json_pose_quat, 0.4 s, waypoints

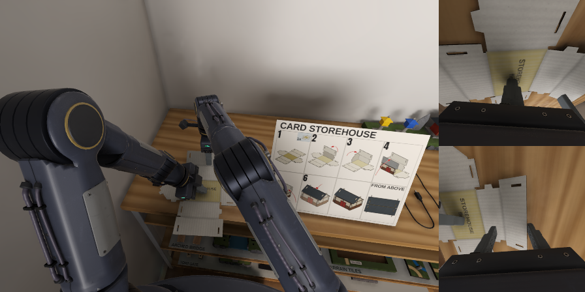R 567 102 59, -3 0 -100, 100 6 -3, 61. L 436 109 17, 23 -44 -86, 97 4 24, 0. Base. Camera 53 10 653, 69 7 -72, 11 -99 0
{"right": {"position": [0.567, 0.102, 0.059], "rotation": [0.009, -0.685, -0.728, 0.011], "gripper": 0.061}, "left": {"position": [0.436, 0.109, 0.017], "rotation": [0.249, 0.687, 0.678, -0.076], "gripper": 0.000}, "base": [0.000, 0.000, 0.000]}

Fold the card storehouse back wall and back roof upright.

{"right": {"position": [0.539, 0.092, 0.090], "rotation": [0.072, -0.685, -0.724, -0.019], "gripper": 0.060}, "left": {"position": [0.436, 0.108, 0.014], "rotation": [0.252, 0.690, 0.675, -0.073]}}
